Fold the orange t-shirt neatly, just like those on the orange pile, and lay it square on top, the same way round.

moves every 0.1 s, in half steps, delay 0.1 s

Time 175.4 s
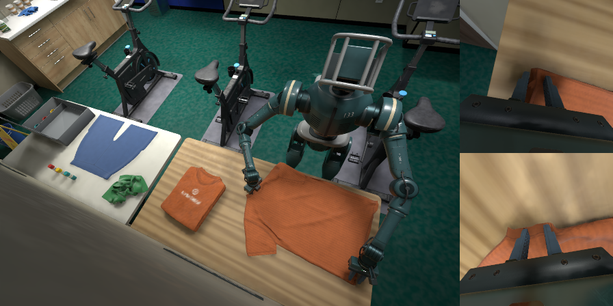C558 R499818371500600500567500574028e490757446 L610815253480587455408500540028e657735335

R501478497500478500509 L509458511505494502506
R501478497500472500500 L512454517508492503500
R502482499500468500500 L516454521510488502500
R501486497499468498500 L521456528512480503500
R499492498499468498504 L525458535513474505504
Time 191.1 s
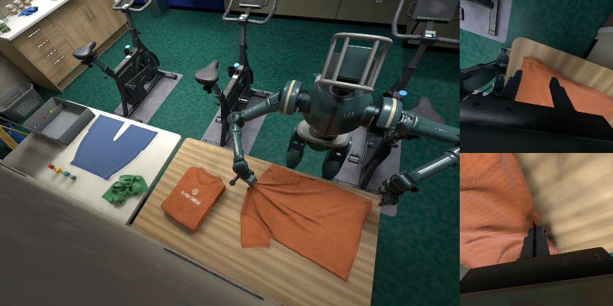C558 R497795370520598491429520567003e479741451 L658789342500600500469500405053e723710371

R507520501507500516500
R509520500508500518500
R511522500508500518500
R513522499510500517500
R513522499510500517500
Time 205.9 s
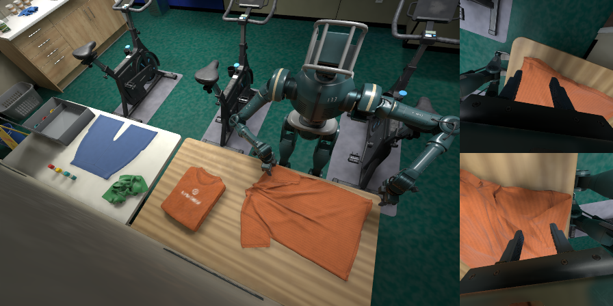C558 R527794393519598494533500594051e480756461 L658789342500600500469500405053e709711392

R502500499 L501500497
R502500499
hold
hold
R504506498501498502500 L501508502
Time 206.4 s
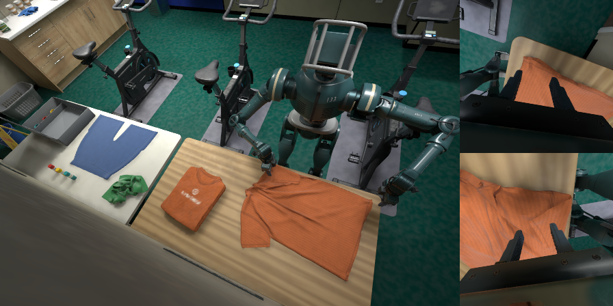C558 R527794393519598494533500594051e480756461 L658789342500600500469500405053e708711392

R509514496501494506500 L501518506
R517522494502490508500 L501530511
R521528493503488512500 L501538513
R526534490504486514500 L500548515
R528536489503484516500 L501552517
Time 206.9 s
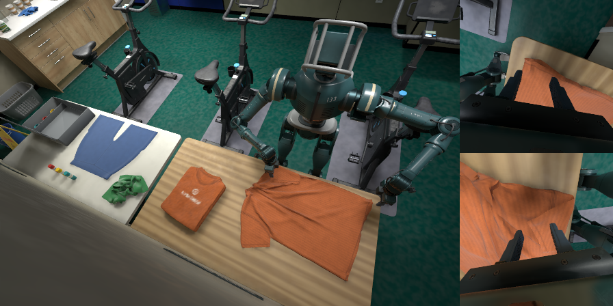C558 R530798392514599496527500596051e483758457 L658795344500600500469500405053e708711392

R526534490502484514500 L501550517
R523530492503486512500 L502542514
R518524492502490510500 L501532511
R513516494501494506500 L501522506
R505508497500496504500 L500512504
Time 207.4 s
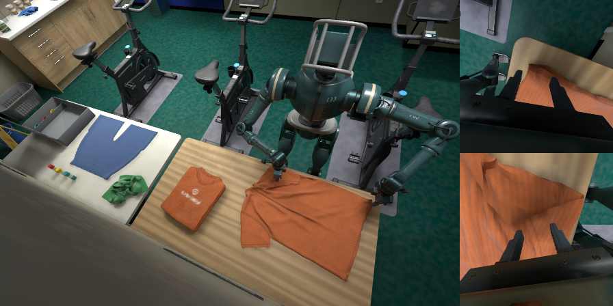C558 R537807389502600500514500599051e489760449 L658806348500600500469500405053e707714390

hold
R500500500500500500500
hold
R500502500500500500497 L502500499500500500496
R498510501 L503510503
R497518499 L504522505500500500495
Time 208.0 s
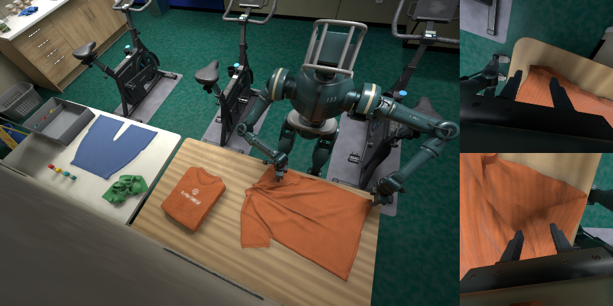C558 R538808389500600500512500599050e490760448 L658808348500600500469500405049e706714390

R497522497502502499500 L504528505
R498522496 L504528505498500501494
R497522499499500498500 L505528506
R497520499 L505526506
R497514499500500500497 L502516504
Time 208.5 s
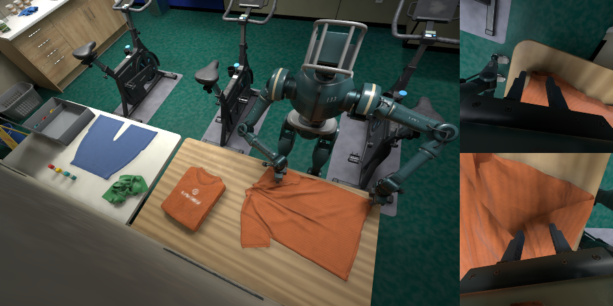C558 R537814388500600500513500599048e491762449 L659815350500600500469500405038e706716389

hold
L500500500
hold
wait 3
R500502500
hold
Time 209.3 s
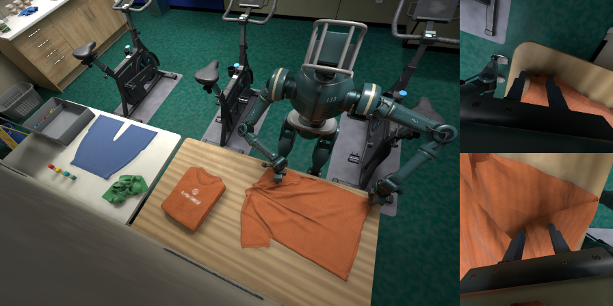C558 R537815388500600500513500599045e491762449 L659817350500600499469499405038e705716388

R500504500
hold
R501504502
hold
R500504500
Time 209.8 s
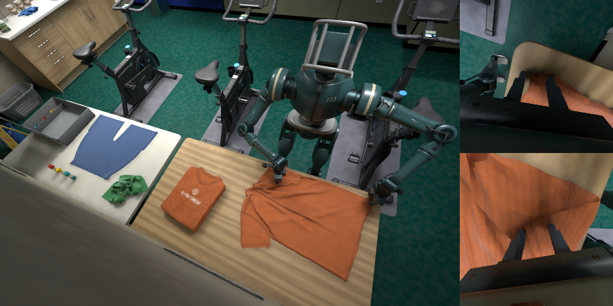C558 R537816388500600500513500599045e491762449 L659817350500600499469499405038e705716388

hold
R500504500
hold
R500504500
hold
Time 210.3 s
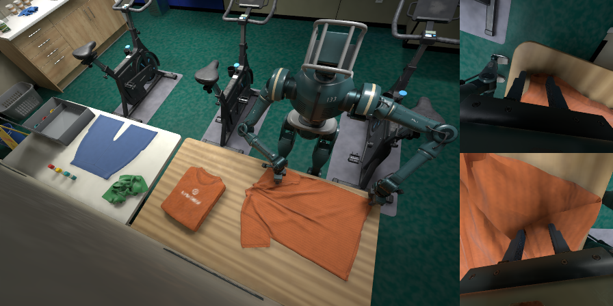C558 R537817388500600500513500599045e492762450 L659817350500600499469499405038e705716388

R500504500
hold
R500504500
hold
R500504500
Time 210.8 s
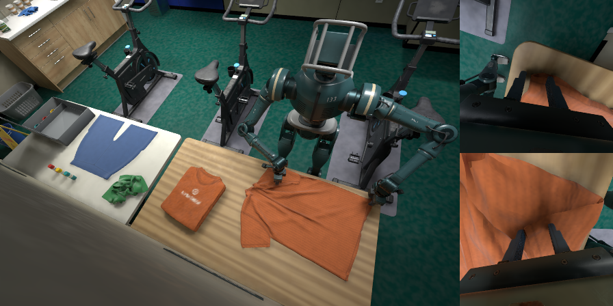C558 R537818388500600500513500599045e492763450 L659817350500600499469499405038e705716388

R500500500
hold
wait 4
R500498500
R500496500500500500495
R499498498
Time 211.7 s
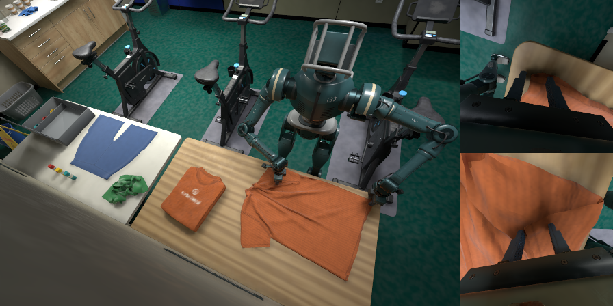C558 R537818388500600500513500599045e492763450 L659817350500600499469499405038e705716388

R500500496500500500492
hold
R501500497500500500495
R499500498
R498500496500500500494
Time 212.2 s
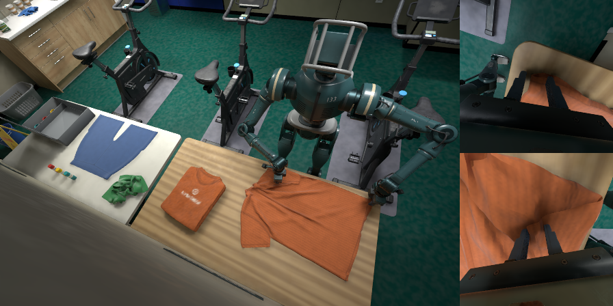C558 R537817388500600500513500599029e492762449 L659817350500600499469499405038e705716388

hold
R501498497500500500494
R501498497
R500500496500500500494
hold
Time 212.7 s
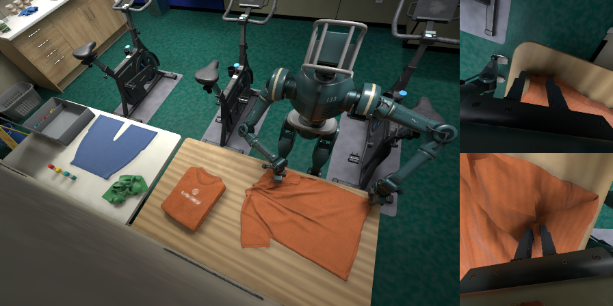C558 R537817387500600500513500599017e492762448 L659817350500600499469499405038e705716388

R499500498500500500497
R499498498
R499498498500500500495
R498500496
hold
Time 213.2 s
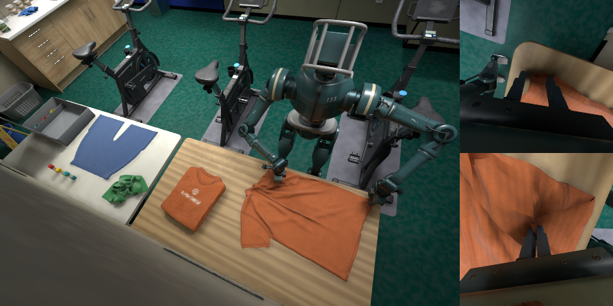C558 R536817386500600500513499599005e492762448 L659817350500600499469499405038e705716388

hold
R500500500
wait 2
R500496500
R501492502
R500488504
R501486506
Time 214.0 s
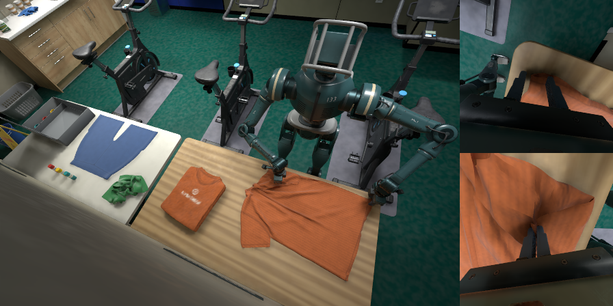C558 R536816386500600501513499599004e492762448 L659817350500600499469499405038e705716388

R501482506498500501500
R501478506
R501478506
R501482506500498500500
R500488504
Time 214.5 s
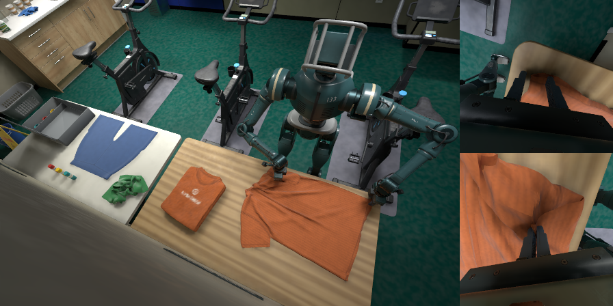C558 R537811388500600500513500599004e491761448 L659817350500600499469499405038e705716388

R502492504
R501494502
hold
hold
hold
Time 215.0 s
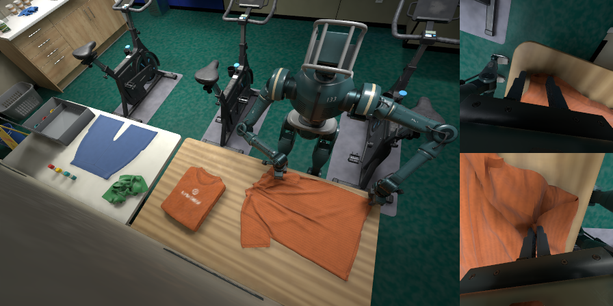C558 R537809389500600500512500599004e490760449 L659817350500600499469499405038e705716388

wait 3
L500502500
L500504500
L500506500
L500506500
L500506500
L500506500
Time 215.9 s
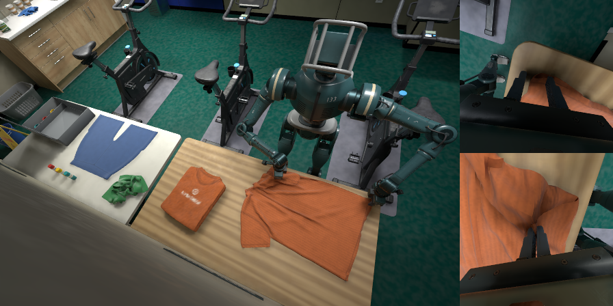C558 R537809389500600500512500599004e490760449 L659818350500600499469499405038e705717388

hold
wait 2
L500506500500500500491
hold
L501504502502500499500
hold
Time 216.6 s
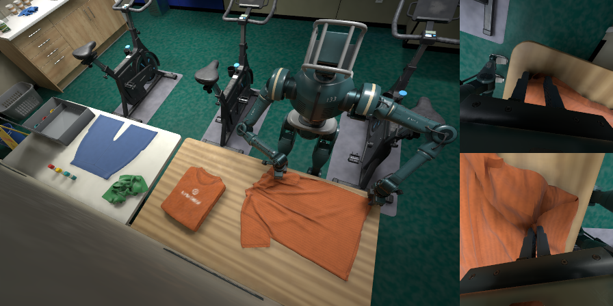C558 R537809389500600500512500599004e490760449 L659818349499600498469498405029e705717388

L502504504502500499497
L501506502
hold
hold
L502504504502500499492
hold
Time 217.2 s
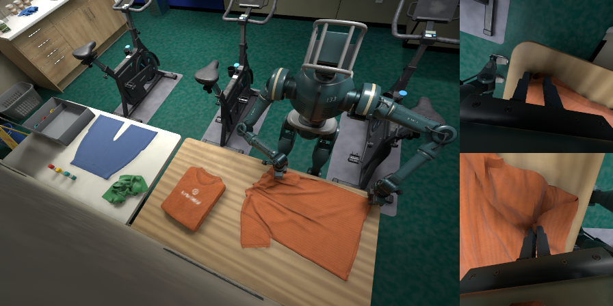C558 R537809389500600500512500599004e490760449 L659818350500600499469499405026e705717388

L503506503
hold
L503506503502500499491
hold
hold
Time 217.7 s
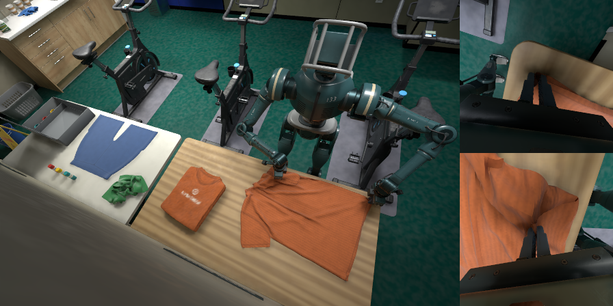C558 R537809389500600500512500599004e490760449 L659818350500600499469499405010e705717388

L502504504
L502506504502500499495
L503506501502500499495
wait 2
L503504503
hold
L501506502
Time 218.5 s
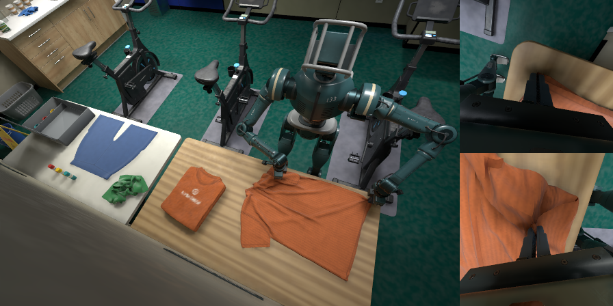C558 R537809389500600500512500599004e490760449 L659818350500600499469499405003e705717388

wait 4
L503504501
hold
hold
L501506502
hold
hold
hold
L501504502
hold
hold
hold
L503506501
hold
hold
L501504502
hold
hold
L501506502
hold
hold
L503504501
hold
L501506502
hold
hold
hold
L501504502
hold
hold
hold
L503506501
hold
hold
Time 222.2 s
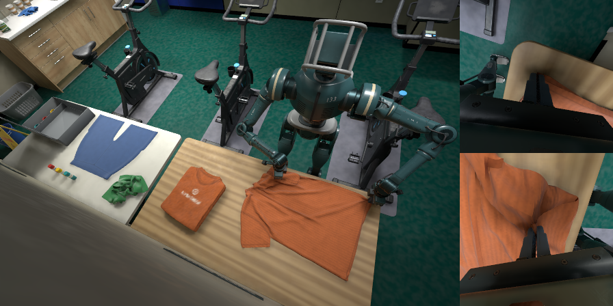C558 R537809389500600500512500599004e490760449 L659818350500600499469499405003e705717388

L501504502
hold
hold
L501506502
hold
hold
L503504501
hold
L501506502
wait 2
R502500499498500496500
R502498499498500492500
R503496501498502486500
R505494502496502482500
R505494502494502478500
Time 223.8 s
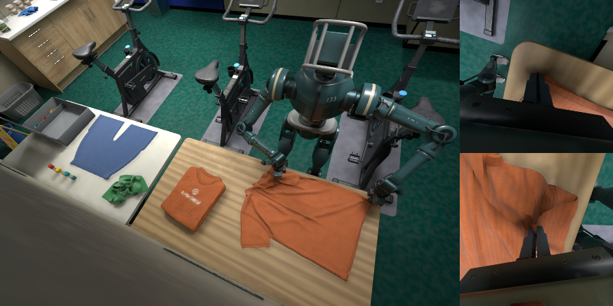C558 R537809389506600499513501599004e489761450 L659818350500600499469499405003e705717388

R505492502495502476500
R504492500495502474500
R504492500495502474500
R505492502493502475500
R507490501493502475500
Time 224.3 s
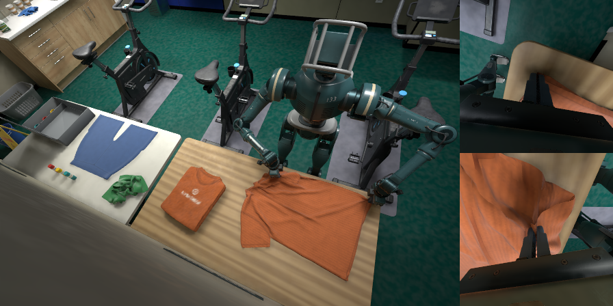C558 R538807389528596494515502599004e485761458 L659818350500600499469499405003e705717388

R505490502495502474500
R504490500495502474500
R504490500495502474500
R505490502495502474500
R505490502495502474500
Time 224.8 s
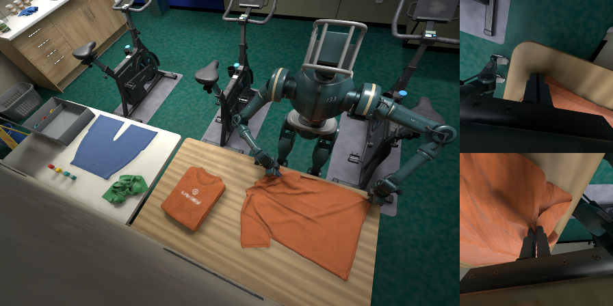C558 R540804390550586488517504598004e483762466 L659818350500600499469499405003e705717388

R505490502495502474500
R504488500495502474500
R503490501494502477500
R503490501494502478500
R503490503495502480500
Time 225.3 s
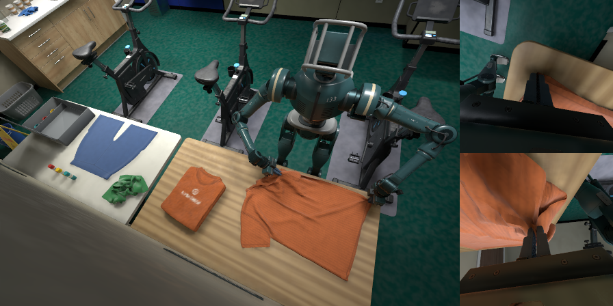C558 R541801390568571483520504598004e483763473 L659818350500600499469499405003e705717388

R503492501497500484500
R502496499498500490500
R502498499499500494500
hold
hold
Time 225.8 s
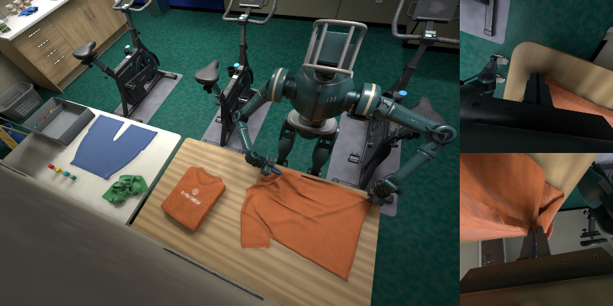C558 R541799390576562481521504598004e484764476 L659818350500600499469499405003e705717388

hold
R498498501500500500509
R495498503
R493496503500500500509
R495496503
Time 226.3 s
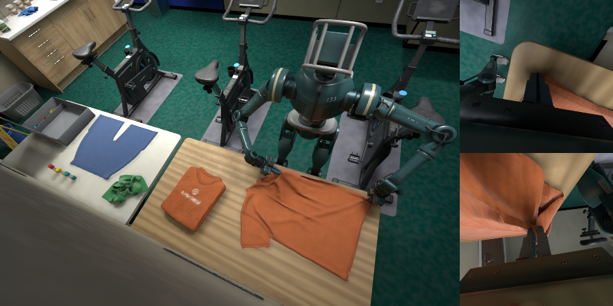C558 R541799391577561481521504598006e484764476 L659818350500600499469499405003e705717388

R495496503
R495496503
R493496503
R493498503
R493498503
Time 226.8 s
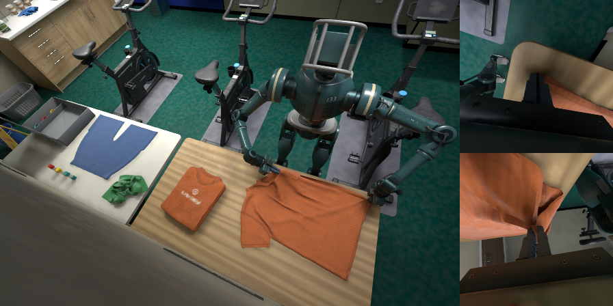C558 R539798392577561481521504598006e483763477 L659818350500600499469499405003e705717388

R495496503
R494496501
R494496501
R492496502
R493496503501500502500
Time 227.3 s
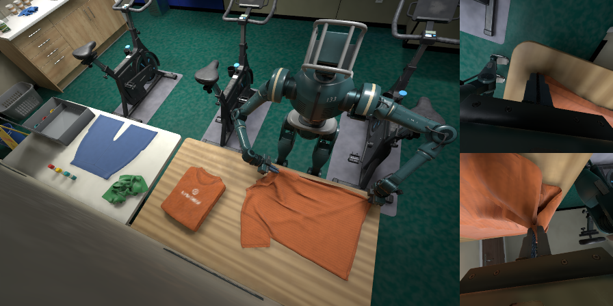C558 R537797392577561481521504598006e482762478 L659818350500600499469499405003e705717388

R493496503
R495496503
hold
hold
R500500500
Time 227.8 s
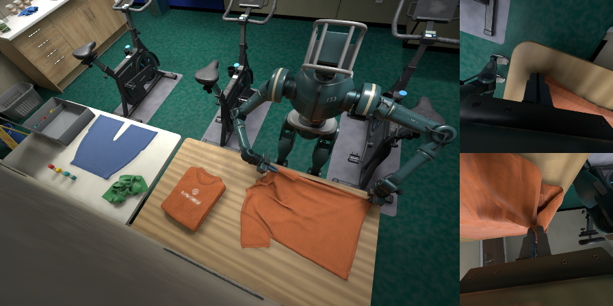C558 R536796393576562481521504598006e481761478 L659818350500600499469499405003e705717388

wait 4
R498498501500500500509
R496498502
R494496501
R494496501
R494496501
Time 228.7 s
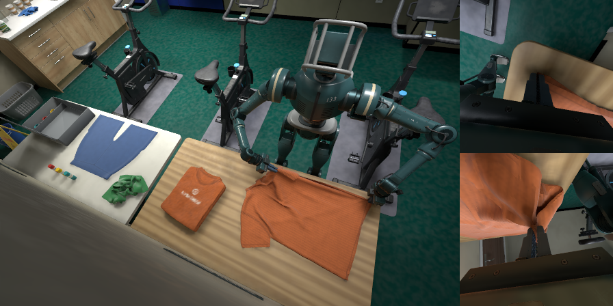C558 R535796393576562481521504598006e481761479 L659818350500600499469499405003e705717388

R494498501
R494498501
R495496503
R495496503
R494496501
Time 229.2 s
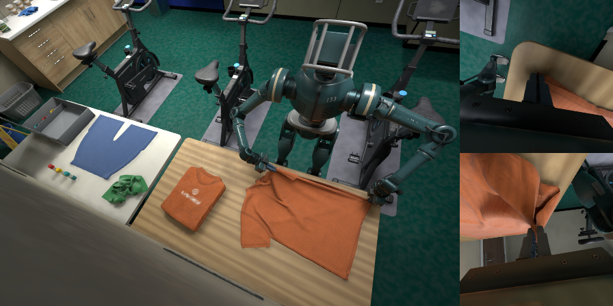C558 R533795394576562481521504598006e480760479 L659818350500600499469499405003e705717388

R494496501
R494496501
R495498503
R495498503
R496498502
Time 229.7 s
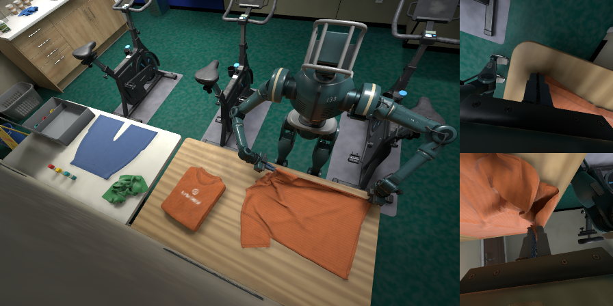C558 R532794394576562481522504598005e480760480 L659818350500600499469499405003e705717388

R496496500
R494496501
R494496501
R496498502
hold
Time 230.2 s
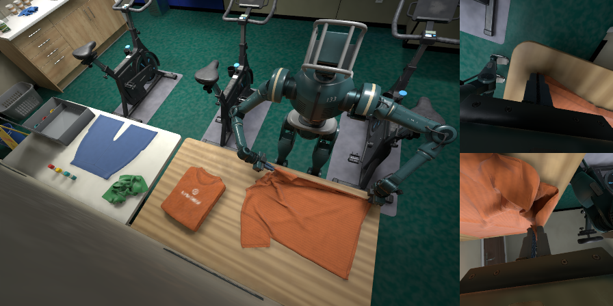C558 R530793395576562481521504598005e479759481 L659818350500600499469499405003e705717388

hold
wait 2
R504498500499500503490 L503504501
R509496500501500506500 L503502501
R516492501502500510500 L501498502
R521488503504500514500 L501494502502500499500
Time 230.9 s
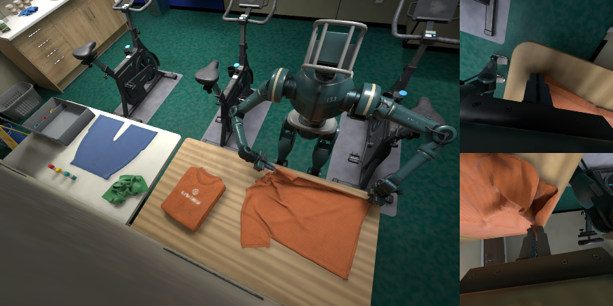C558 R532792395574564481521504598005e479759481 L659818350500600499469499405003e705717388

R526486508506502517500 L501492502
R527484510507502521500 L501490502
R528484513507502521500 L502490504
R529484515507502519500 L503490503
R529486520507502519500 L504492505
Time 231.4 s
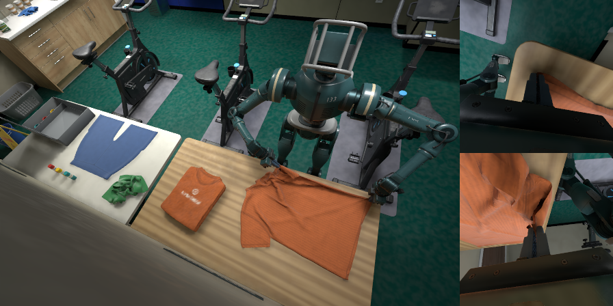C558 R539788398562577484522503597004e478757477 L660816351500600500469500405003e706716389

R530486522507502521500 L503492505
R529486524507502521500 L503494505
R530486526506502522500 L503494507
R529486529507502519500 L504494509
R527486530507502519500 L506494508
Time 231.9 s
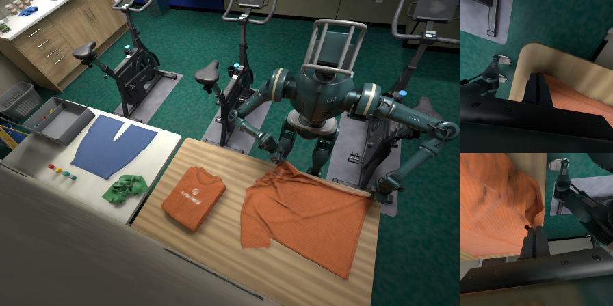C558 R547785404545588487524502597004e478757471 L660814352500600500469500405003e707715391

R525486530507502521500 L506494508
R525486530507502521500 L504492509
R525486530507504521500 L505492511
R523486531507504519500e516496449 L508494512
R524486533507502519500e510484445 L507494515
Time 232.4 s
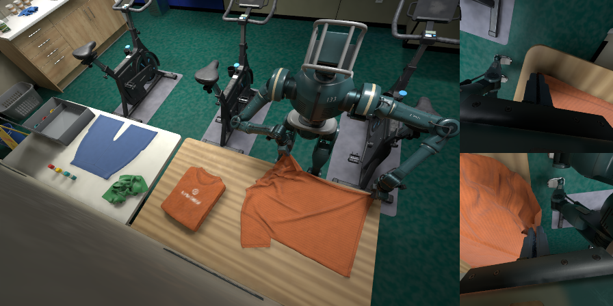C558 R553781412527596492527501596004e482758460 L662812355500600500469500405003e709713393

R522486534507502519500e512478440 L508494516502500499500
R520486533506502517500e513478441 L509494516
R516488530505502515500e513478446 L509494514
R513492523505502511500e511480457 L507496510
R509494516503500507500e508484470 L503498507
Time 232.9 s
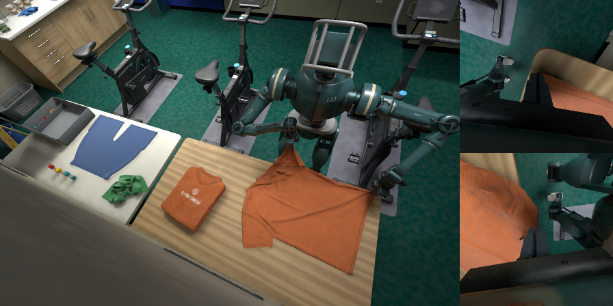C558 R558777421511599495529501596004e485753445 L664810358500600501469501405003e711711397

R504498509502500504500e504490485
R502500504 L501500502
hold
hold
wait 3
R497496495501500502500 L497494495
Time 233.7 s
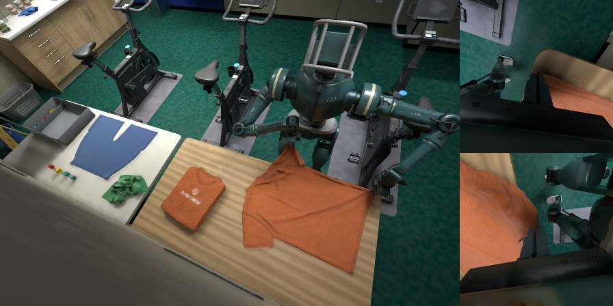C558 R559777423509600497529501596004e486751441 L664810359500600501469501405003e711711397

R492490488e494478487 L495490489
R489486481502498504500e486460478 L491484484
R484484474503496505500e482450475 L486480480
R480482467503496505500e485444476 L485478476498502501500
R479482464503496507500e485440476 L485478472
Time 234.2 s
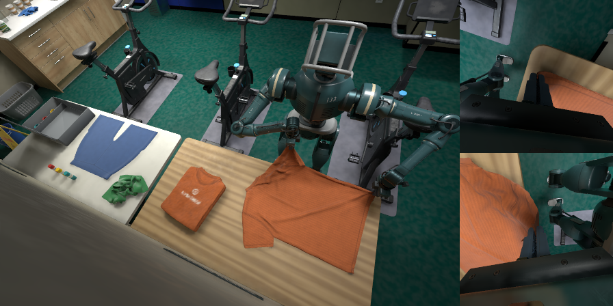C558 R556774418505600498527500596004e484744437 L662806355500600500469500405003e711711396

R478484462503496507500e486444480 L485480472
R477490460503496505500e487448486 L482484471501502502500
R474494459501496502500e486458498 L482488471
R475496456500496500500e487470501 L484490470500502500500
R475498456500494500500 L484490470
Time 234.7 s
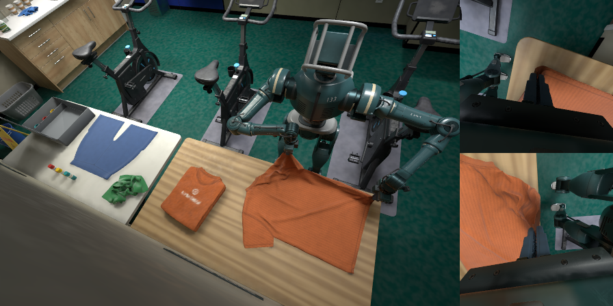C558 R550771407500600500524500597004e480730433 L658802348499600500467500406003e708712393

R475500456 L485492472
R476500458500496500500 L486494474
R477500460498496501500 L487498477500502500500
R479504464498496501500 L489500481
R480510465500496500500 L492504484
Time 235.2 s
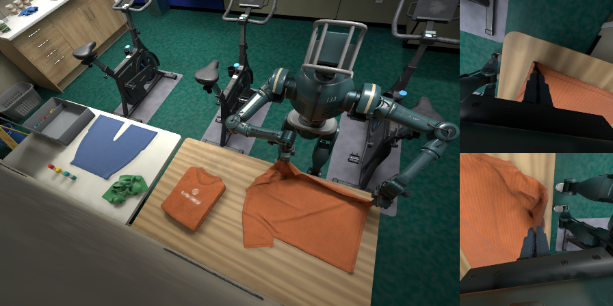C558 R544771396500600500520500598004e479727433 L654800341500600500466500406003e705714387

R480520467500496500500 L491506484
R483528468 L491508486
R483534468500498500500 L492510488498502501500
R484536470500496500500 L495512489
R482540471 L495514489
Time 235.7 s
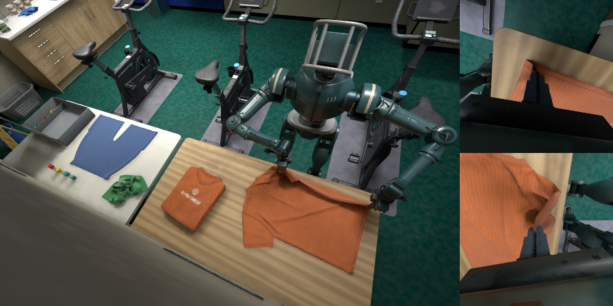C558 R539778387500600501517499599004e479728433 L652802337499600500465499406003e702716384

R485542472498496501500 L493514490
R484542470 L493514490
R484542470500496500500 L495512489
R484540470 L494512487500502500500
R482536471500496500500 L494512487
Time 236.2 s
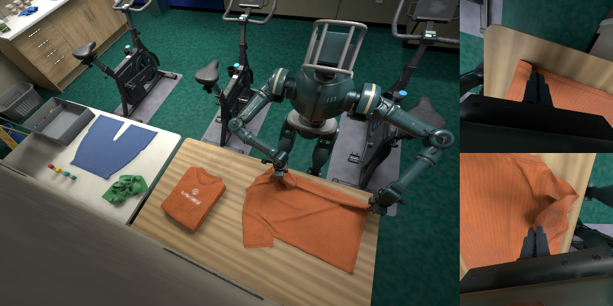C558 R534789379500600501513499599004e481732433 L650806334499600500465499406003e699718381

R482534471 L495510489
R484534470 L493510490
R484532470497498499500 L492510488
R483532468 L494510487
R483534468500496500500 L495510489
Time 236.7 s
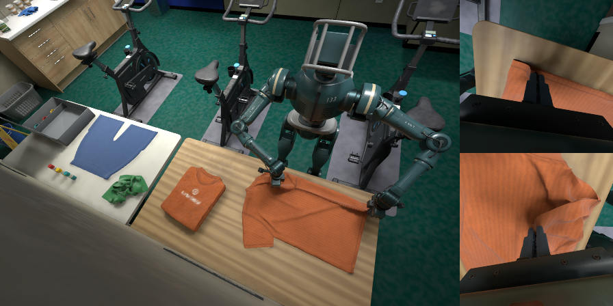C558 R530797371500600501511499599004e484735431 L649808331499600500464499407003e697720379

R484534470 L495510489
R484534470500498500500 L495510489
R484532470498498501500 L493510490
R486530474498498501500 L494508492
R487526477500498500500 L496508491
